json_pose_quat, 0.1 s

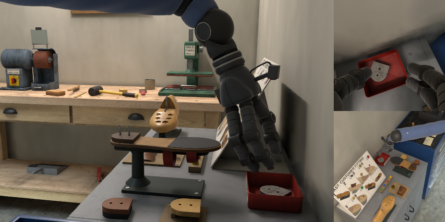R 1087 -189 104, 39 -19 -90, -57 -82 -7, 66, tips 0 -45 176, 15 43 178, -15 44 178. Base. Camera 868 -843 316, 3 98 -19, 100 -3 1
{"arm": {"position": [1.087, -0.189, 0.104], "rotation": [0.033, 0.928, -0.297, 0.221], "gripper": 0.066, "thumb": [0.000, -0.045, 0.176], "index": [0.015, 0.043, 0.178], "middle": [-0.015, 0.044, 0.178]}, "base": [0.000, 0.000, 0.000]}

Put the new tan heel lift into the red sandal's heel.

{"arm": {"position": [1.044, -0.212, 0.123], "rotation": [0.043, 0.939, -0.237, 0.247], "thumb": [0.000, -0.045, 0.177]}, "base": [0.000, 0.000, 0.001]}
